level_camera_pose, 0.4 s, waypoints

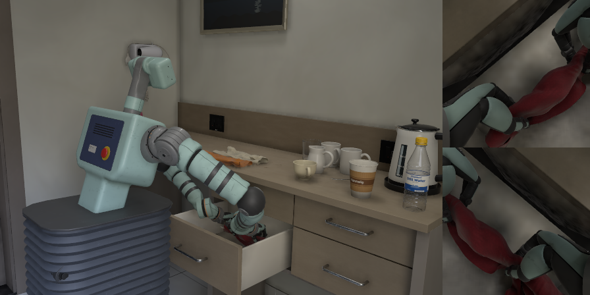R 169 720 1628, 14 93 34, 69 -33 64, 2, tips 11 27 105, 14 41 105, 2 42 106. L 78 720 1726, 35 93 11, -69 34 -64, 3, tips 13 -26 105, 17 -41 105, 3 -41 106. Base. Camera 1259, 0 20 98, 100 -2 0
R542680657514593534569467564002t500500500i500500500m500500500 L520680681535593511431534436003t500500500i500500500m500500500 B500500500

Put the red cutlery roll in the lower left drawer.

R544683658514593534569466564000t504520494i502489495m502493496 L521683683535593511431534436000t502479493i500511495m501506497
